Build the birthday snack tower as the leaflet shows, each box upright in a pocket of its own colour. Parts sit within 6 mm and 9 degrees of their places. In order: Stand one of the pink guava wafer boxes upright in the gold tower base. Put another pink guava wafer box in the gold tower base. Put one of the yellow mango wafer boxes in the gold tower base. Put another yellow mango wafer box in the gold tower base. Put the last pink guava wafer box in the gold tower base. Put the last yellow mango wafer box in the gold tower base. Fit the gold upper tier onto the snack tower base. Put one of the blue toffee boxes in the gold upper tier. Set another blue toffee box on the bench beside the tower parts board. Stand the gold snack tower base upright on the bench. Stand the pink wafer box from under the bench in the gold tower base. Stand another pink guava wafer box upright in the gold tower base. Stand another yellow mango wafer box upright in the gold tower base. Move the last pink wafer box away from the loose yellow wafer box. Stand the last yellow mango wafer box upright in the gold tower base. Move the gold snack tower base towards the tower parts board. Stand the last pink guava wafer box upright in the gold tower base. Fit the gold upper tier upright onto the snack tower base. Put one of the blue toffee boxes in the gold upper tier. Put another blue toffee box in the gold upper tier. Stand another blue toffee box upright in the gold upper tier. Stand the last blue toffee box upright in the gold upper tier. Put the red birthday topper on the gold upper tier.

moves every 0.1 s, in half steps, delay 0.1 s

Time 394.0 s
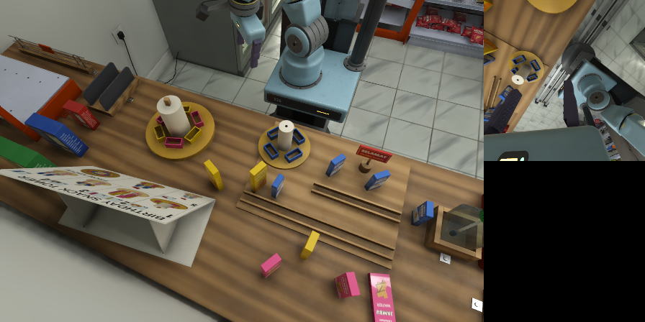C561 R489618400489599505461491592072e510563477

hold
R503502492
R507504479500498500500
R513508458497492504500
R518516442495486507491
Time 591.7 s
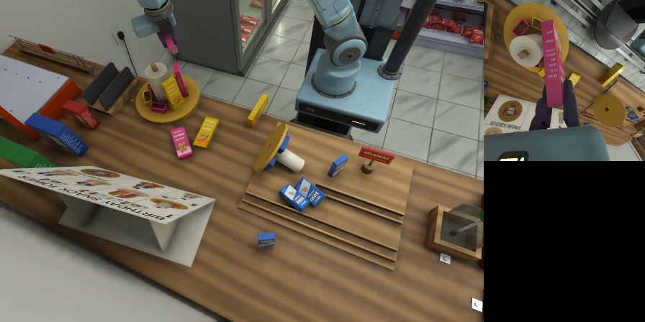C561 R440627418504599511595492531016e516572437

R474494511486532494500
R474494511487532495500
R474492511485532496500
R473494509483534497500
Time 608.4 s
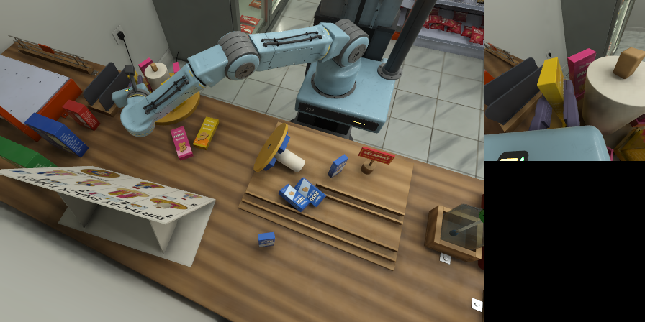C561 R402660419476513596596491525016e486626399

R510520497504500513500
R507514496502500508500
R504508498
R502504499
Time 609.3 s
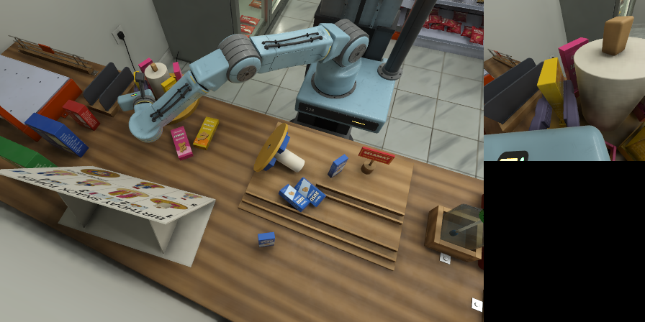C561 R404664419475509596597500525016e486627397

R500500500500500500507
hold
hold
hold
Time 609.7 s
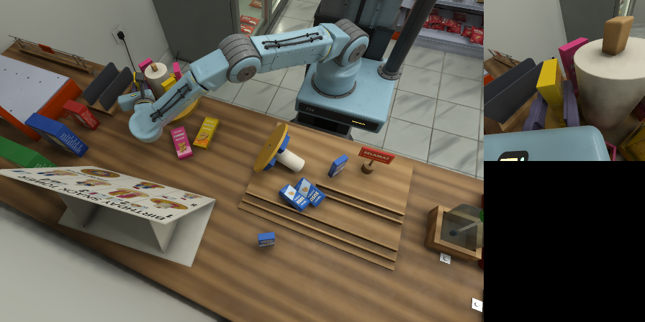C561 R404664419475509596597500525023e486627397

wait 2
R504488494
R507472487
R510450475
R511436468
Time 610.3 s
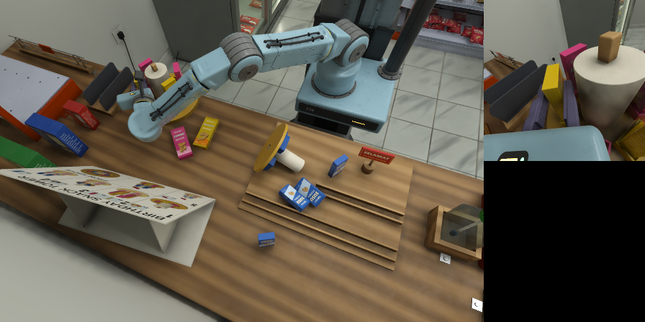C561 R405660417475509596597500525023e488625396

R511432463
R513438462e515480490
R521458461493500499500e518474491
R529474459485498496540e525464492
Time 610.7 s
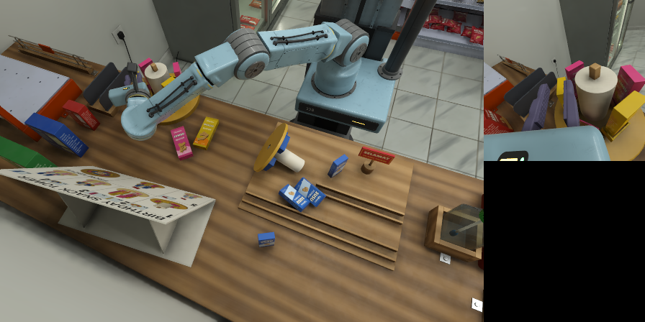C561 R408647409475510596597500525023e492620393

R539494454476496492500
R544514454469496491500
R546532457464494491500
R544544463463494489500
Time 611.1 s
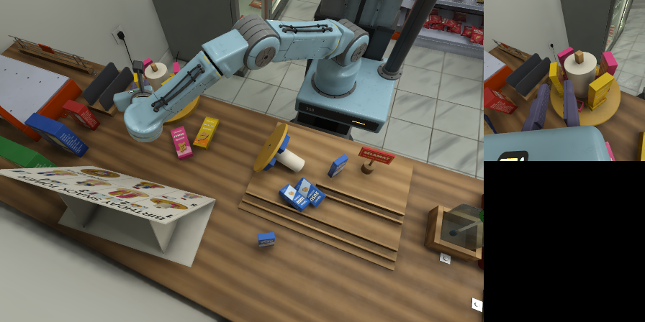C561 R417647399473529592596500528026e497611392

R546550466463496489500
R545552469465496488500
R542554472465496488500
R542554472465496488500e498470541
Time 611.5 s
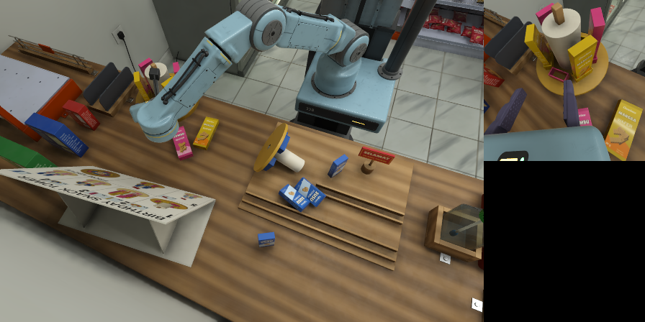C561 R426658392473555579595500532063e500602397

R544552471466496490500e495474543
R540548473469496491500
R536540478478496491500
R528532484486498494500
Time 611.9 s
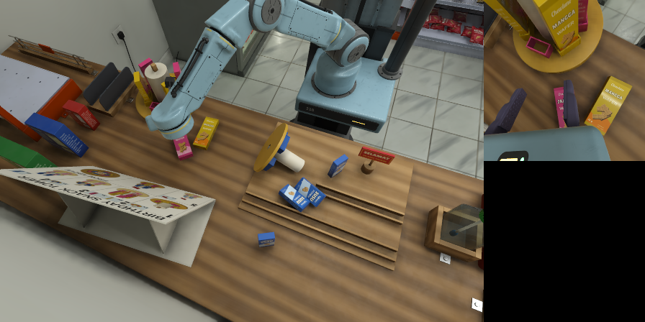C561 R435669386476573564594501535063e500596405

R517520489
R509510496
hold
R502502499
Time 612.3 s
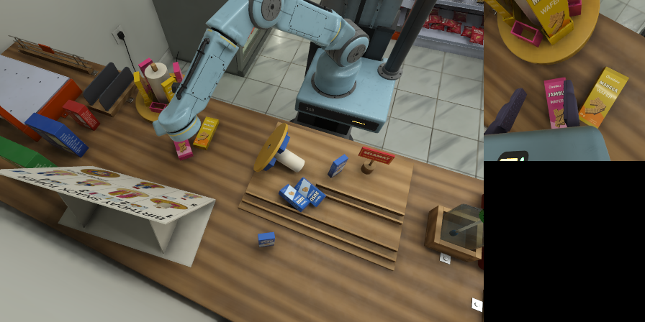C561 R439673384477576560593500536063e500595406

hold
R500500500
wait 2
R500510500
R498522501
R498534501
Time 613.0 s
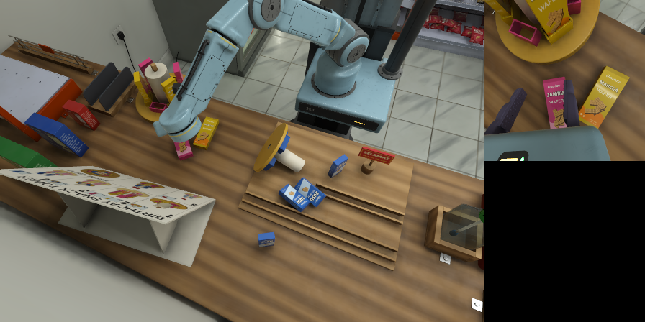C561 R439674384477576560593500536063e500596406

R497540499
R497542499
R495538498
R495530498
